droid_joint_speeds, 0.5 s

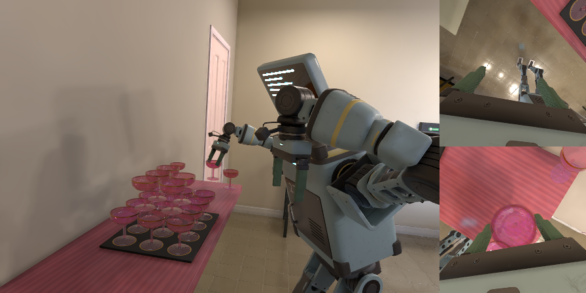R joints 118 112 -83 103 102 -83 -26, 314 -622 141, 41 14 -90, 30 -96 -1, 88. L joints 157 67 -102 121 -56 108 -122, 325 317 272, 0 0 -100, 0 -100 0, 110. Torso joints 467. Base. Camera 641 947 465, -22 -96 -14, -98 21 6

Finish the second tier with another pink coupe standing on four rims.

[0.02, -0.26, 0.22, 0.47, -0.04, -0.09, 0.74, 0.25, -0.01, 0.00, 0.00, 0.00, 0.00, 0.00, 0.00, 0.00, 0.002, 0.000, 0.000, 0.000]
